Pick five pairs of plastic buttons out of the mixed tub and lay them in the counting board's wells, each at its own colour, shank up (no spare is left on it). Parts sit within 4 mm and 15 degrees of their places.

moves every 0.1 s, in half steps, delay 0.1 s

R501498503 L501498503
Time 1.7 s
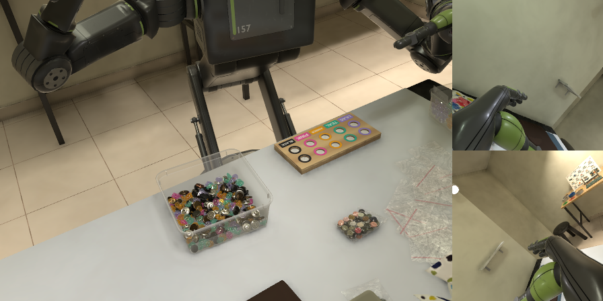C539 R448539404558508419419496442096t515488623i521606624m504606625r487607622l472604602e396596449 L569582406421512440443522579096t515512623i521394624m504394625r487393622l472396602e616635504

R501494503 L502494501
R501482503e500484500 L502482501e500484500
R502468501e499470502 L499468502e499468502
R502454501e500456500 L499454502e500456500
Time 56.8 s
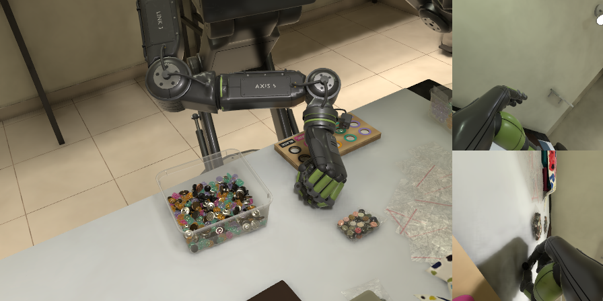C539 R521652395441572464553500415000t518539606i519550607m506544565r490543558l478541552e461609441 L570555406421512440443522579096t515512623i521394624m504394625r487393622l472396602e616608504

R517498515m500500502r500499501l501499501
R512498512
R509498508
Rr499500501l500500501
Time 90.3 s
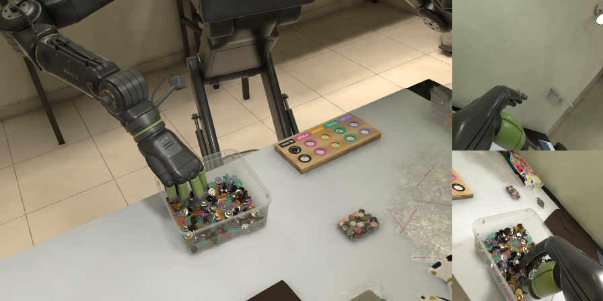C539 R467642394500600500573500432015t515531625i524561626m506562626r490540566l479539559e392580457 L569555406421512440443522579096t515512623i521394624m504394625r487393622l472396602e616608504

R499512502t500505500i500493500m500494500
Rt500501499i500496499m500499499
Rt500505498i499497498m500498498r500500499l500500499
Rt501508497i498497498m500497498r500500497l500500497
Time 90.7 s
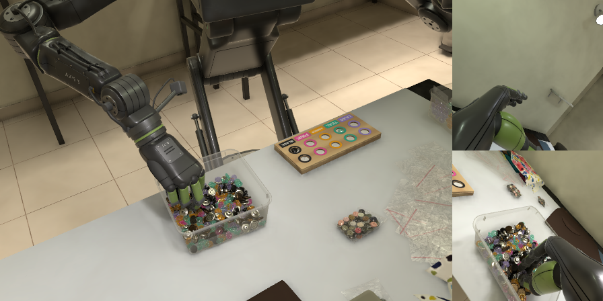C539 R467644394500600499574500432004t515535625i525553626m506555626r490540566l479539559e392581457 L569555406421512440443522579096t515512623i521394624m504394625r487393622l472396602e616608504

R499504502l501500497
Rr500500497
Rr500500497l501501498
R498498503
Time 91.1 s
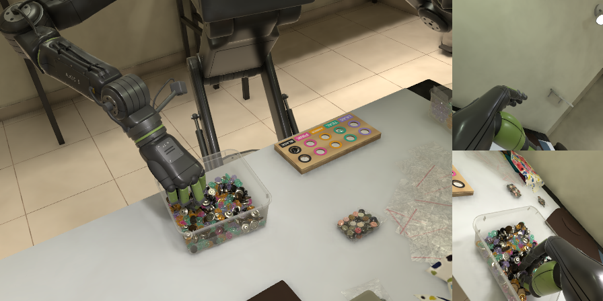C539 R467644394500600499574499432003t515535624i524553625m507554624r490540563l479539556e392581457 L569555406421512440443522579096t515512623i521394624m504394625r487393622l472396602e616608504

R498488503r500500497l500500498
R499476502r500501497l500500498
R502466501500502500500t500503499i500498499m500499499r500501498l500501498
R501462503r500502499
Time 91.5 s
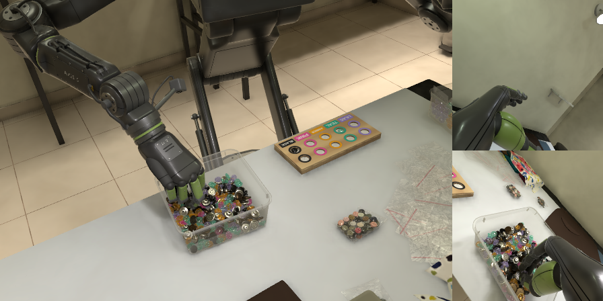C539 R467642394500600500574500432000t515538624i523553625m507554624r490540559l479540554e391581457 L569555405421512440443522579096t515512623i521394624m504394625r487393622l472396602e616608504

R501462503500500500500r500501500l500500501
R499476502m499499500r500501501
hold
hold
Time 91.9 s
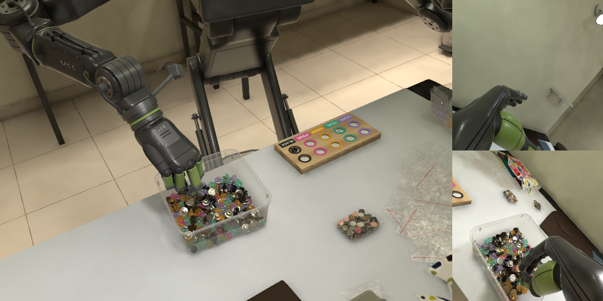C539 R467636394500600500573500432001t515537624i524552625m506554624r490542559l478540554e391578457 L569555406421512440443522579096t515512623i521394624m504394625r487393622l472396602e616608504

R516494500492488498500
R532488500483474497500
R550484502473462498500
R564480501468450500500r500499501
